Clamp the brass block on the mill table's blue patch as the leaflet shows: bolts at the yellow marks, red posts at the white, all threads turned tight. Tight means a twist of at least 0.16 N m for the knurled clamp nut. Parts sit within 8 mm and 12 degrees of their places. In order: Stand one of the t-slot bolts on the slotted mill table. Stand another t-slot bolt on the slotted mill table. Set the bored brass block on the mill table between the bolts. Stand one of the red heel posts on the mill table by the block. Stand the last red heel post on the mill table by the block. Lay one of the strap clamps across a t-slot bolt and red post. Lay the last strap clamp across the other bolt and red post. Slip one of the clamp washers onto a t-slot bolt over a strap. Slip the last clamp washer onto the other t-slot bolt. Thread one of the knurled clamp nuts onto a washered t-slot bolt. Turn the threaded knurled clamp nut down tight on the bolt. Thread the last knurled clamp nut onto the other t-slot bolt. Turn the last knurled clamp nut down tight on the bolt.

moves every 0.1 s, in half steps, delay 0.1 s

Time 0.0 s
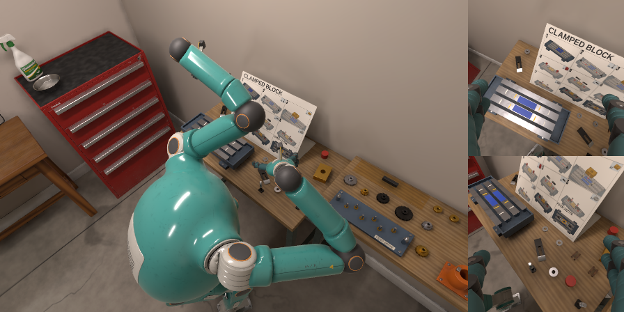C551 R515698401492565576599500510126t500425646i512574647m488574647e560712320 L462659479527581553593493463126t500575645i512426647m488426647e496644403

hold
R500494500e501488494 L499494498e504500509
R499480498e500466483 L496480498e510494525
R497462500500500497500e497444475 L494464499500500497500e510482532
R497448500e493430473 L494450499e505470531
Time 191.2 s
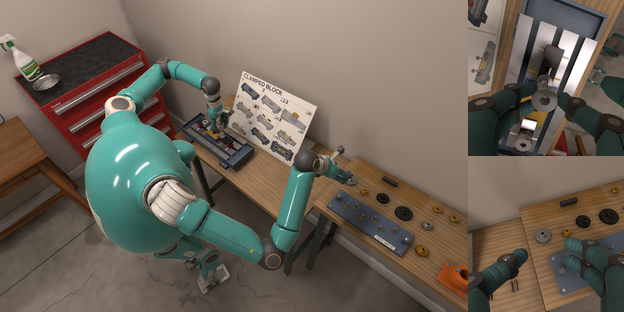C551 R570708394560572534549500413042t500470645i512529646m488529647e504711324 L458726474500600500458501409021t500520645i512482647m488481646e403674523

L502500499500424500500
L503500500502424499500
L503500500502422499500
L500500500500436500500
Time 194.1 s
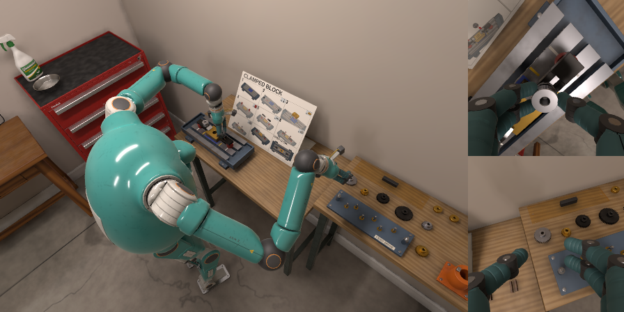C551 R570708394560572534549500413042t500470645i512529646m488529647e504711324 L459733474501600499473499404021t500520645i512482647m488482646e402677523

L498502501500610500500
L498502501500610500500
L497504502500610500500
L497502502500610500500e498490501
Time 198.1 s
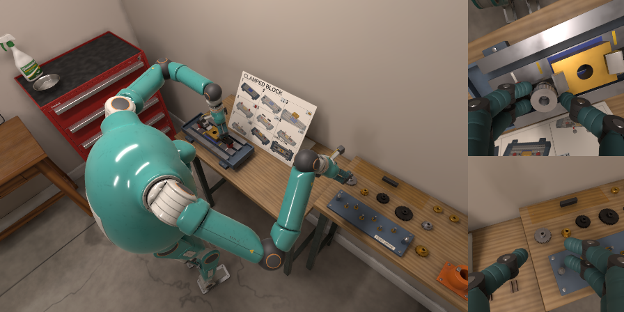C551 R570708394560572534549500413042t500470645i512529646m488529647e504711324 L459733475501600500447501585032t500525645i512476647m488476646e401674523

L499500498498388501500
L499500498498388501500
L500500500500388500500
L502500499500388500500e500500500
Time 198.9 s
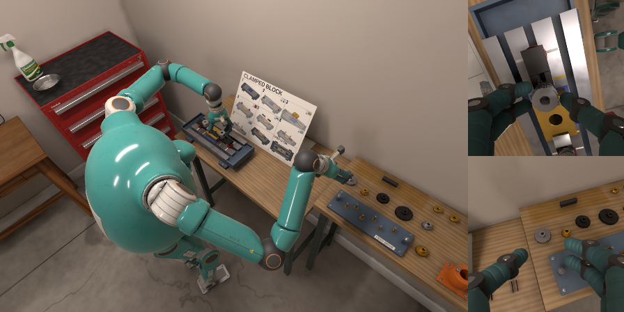C551 R570708394560572534549500413042t500470645i512529646m488529647e504711324 L459733474501600499420500440032t500525645i512476647m488476646e402677523

L500500500500388500500e500502500
L502500499500386500500
L502500499500388500500
L502500499500388500500
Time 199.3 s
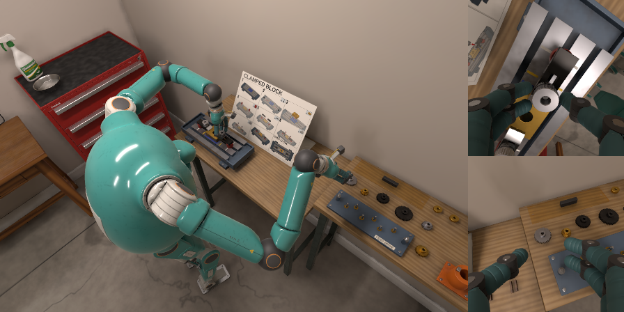C551 R570708394560572534549500413042t500470645i512529646m488529647e504711324 L459733474501600499491499400032t500525645i512476647m488476646e402678523

L503500500500394500500t500496500i500505500m500504500
L501500502500432500500t500495500i500506500m500505500
L500500500500474500500t500495500
Lt500498500i500506500m500505500
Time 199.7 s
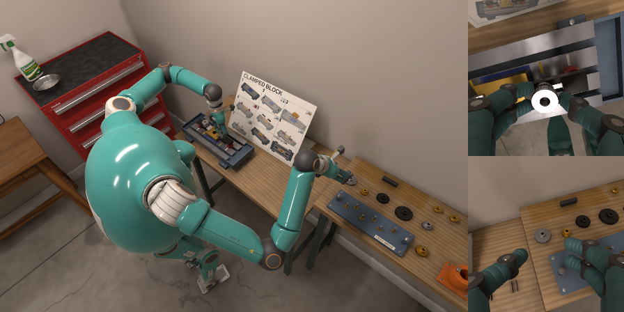C551 R570708394560572534549500413042t500470645i512529646m488529647e504711324 L459733474501600499549499413025t500521646i512480647m488479647e402680523

Lt500497499i500503499m500502499
Lt500490497i500507497m500506498
Lt500484494i500511496m500510497
L500500500500508500500t500483493i500512495m500511496
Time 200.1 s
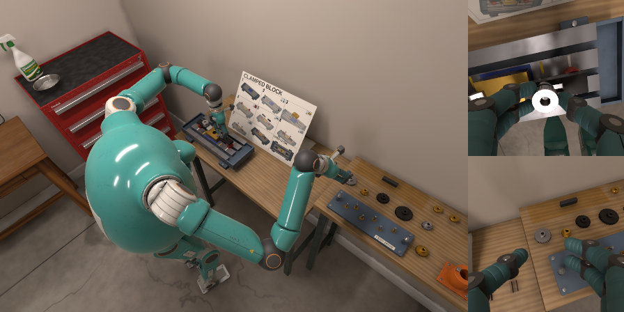C551 R570708394560572534549500413042t500470645i512529646m488529647e504711324 L459733474501600499550499413022t500520646i512482647m488480646e402680523

L500500500500546500500t500483493i500514495m500513496e500490503
L499500498500588500500t500484494
L497500500500608500500
L498500501500612500500
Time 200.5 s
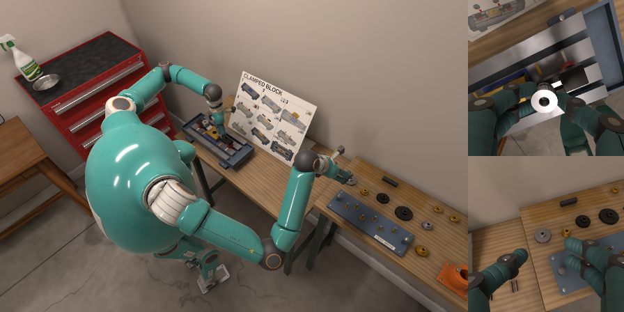C551 R570708394560572534549500413042t500470645i512529646m488529647e504711324 L459733474501600499509499400021t500519645i512482647m488481646e402678523

L498500501500612500500
L498500501500614500500
L498500501500614500500
L498500501500612500500
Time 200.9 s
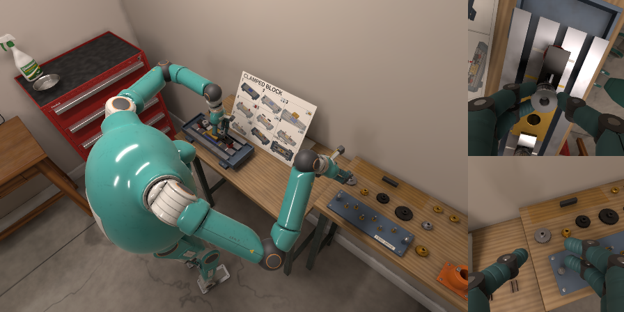C551 R570708394560572534549500413042t500470645i512529646m488529647e504711324 L459733474501600499433500426021t500519645i512482647m488481646e402677523

L498500501500612500500e498488501
L498500501500614500500
L500500503500614500500
L501500502500612500500
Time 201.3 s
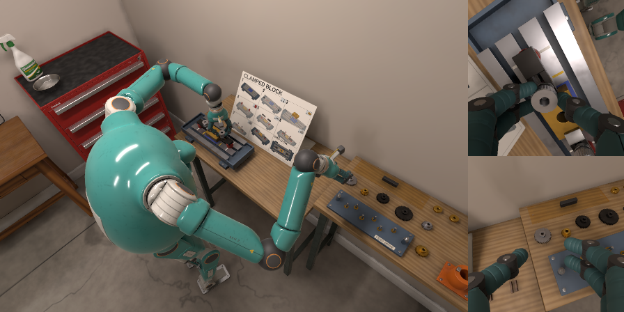C551 R570708394560572534549500413042t500470645i512529646m488529647e504711324 L459734475501600499400501500021t500519645i512482647m488481646e401675523

L501500502500612500500
L501500502500614500500
L501500502500612500500
L501500502502614499500e503490500
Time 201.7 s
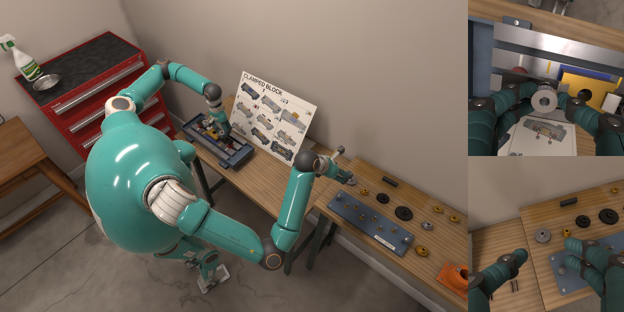C551 R570708394560572534549500413042t500470645i512529646m488529647e504711324 L459734475501600499432501573021t500519645i512482647m488481646e401675523

L501500502502614499500
L501500502500614500500
L503500500500612500500
L502500499502612499500
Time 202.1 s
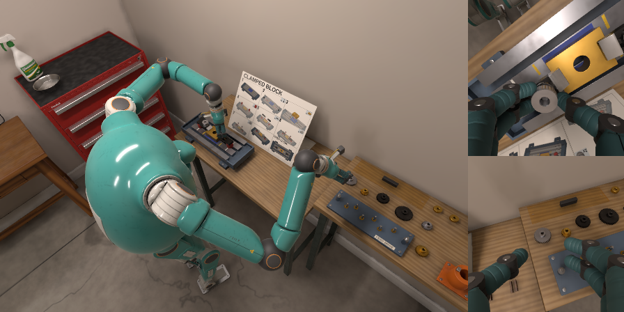C551 R570708394560572534549500413042t500470645i512529646m488529647e504711324 L459734475501600499509501600021t500519645i512482647m488481646e401674524

L502500499502614499500
L502500499500614500500
L502500499500612500500e503490498
L502500499502614499500
